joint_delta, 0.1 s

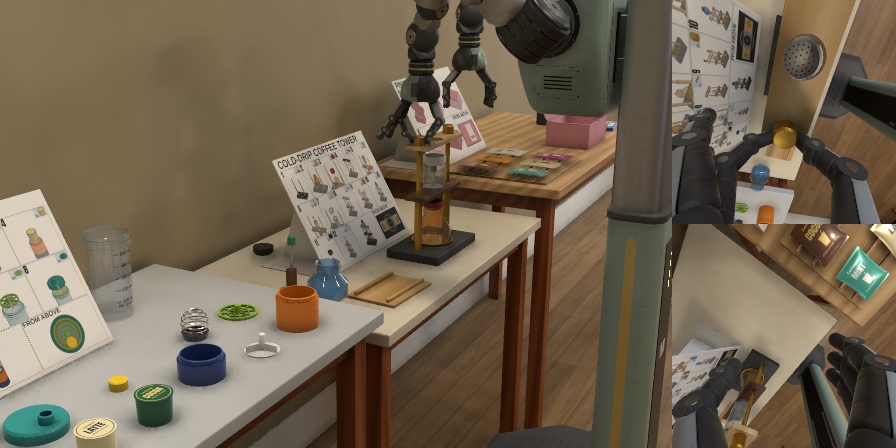R joints 134 65 -135 114 -79 14 -85, 449 -396 331, -1 0 -100, -79 -62 1, 100, tips 0 -59 145, 23 58 147, 0 58 147, -23 57 147. L joints 135 -4 -133 117 -33 23 -148, 412 -1 305, 1 2 -100, -99 -13 -1, 20, tips 0 20 144, 23 -82 144, 0 -17 146, -23 -88 140. Torso joints 792. Base. Camera -485 1948 732, 48 -83 -29, -87 -50 -1

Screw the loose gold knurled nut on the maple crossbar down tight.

R500501500499500500498501i500499500m500500500r500500500 L503496498497510502455485t500477490i500500500m500535480r500500500 B500500500
